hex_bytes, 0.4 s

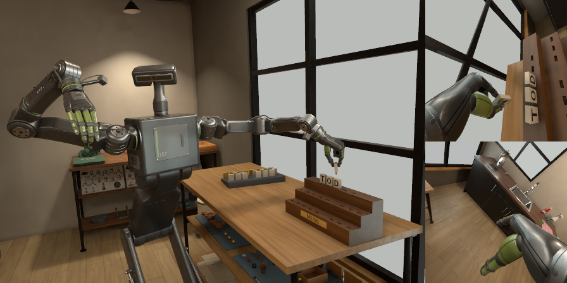R -372 101 904, 0 100 0, 60 0 -80, 96, tips 15 -12 123, 21 106 124, 4 106 125, -13 107 122, -28 104 102. L 534 334 1347, 18 97 18, -84 6 55, 1, tips 17 -34 124, 16 -56 126, 7 -45 62, -11 -43 56, -22 -42 51. Base. Camera 566, -1 15 99, 100 6 0

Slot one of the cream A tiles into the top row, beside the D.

8077EE7FA8078028000008008008008008008008008008008008008008008008008557D17E679C7E768EFFF800800800800800800800800800800800800800800800800800800
